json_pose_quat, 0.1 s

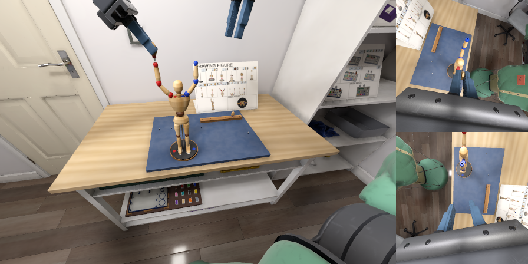R 550 -252 453, -2 18 -98, 99 13 0, 33. L 574 -30 422, -11 -56 -82, -99 13 5, 8. Camera 141 -26 487, 73 -22 -65, -29 -96 0
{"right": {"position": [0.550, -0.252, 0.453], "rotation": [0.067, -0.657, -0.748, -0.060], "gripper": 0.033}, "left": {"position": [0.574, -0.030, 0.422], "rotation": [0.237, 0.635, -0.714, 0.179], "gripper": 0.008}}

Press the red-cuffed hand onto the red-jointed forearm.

{"left": {"position": [0.575, -0.030, 0.418], "gripper": 0.000}}
